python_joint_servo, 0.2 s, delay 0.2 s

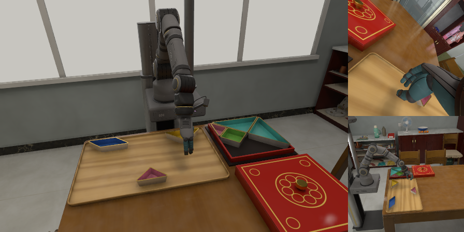R joints -2 22 -1 108 -20 21 32, 533 1 877, -11 3 -99, 96 -24 -12, 16, tips 13 25 104, 20 53 105, 5 53 105. Torso joints 503. Base. Camera 1102 -145 1324, -87 15 -48, 19 98 -4
arm.servo_j([-0.035, 0.392, -0.018, 1.889, -0.344, 0.367, 0.558])
arm.gripper.move(0.016)
arm.move_thumb(0.013, 0.025, 0.104)
arm.move_index(0.020, 0.053, 0.105)
arm.move_middle(0.005, 0.053, 0.105)
torso.move(0.503)
base.move(0.000, 0.000, 0.000)

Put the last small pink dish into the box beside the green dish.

arm.servo_j([0.542, 0.587, 0.354, 1.665, -0.138, 0.350, -0.149])
arm.gripper.move(0.017)
arm.move_thumb(0.013, 0.024, 0.104)
base.move(0.000, 0.000, -0.001)
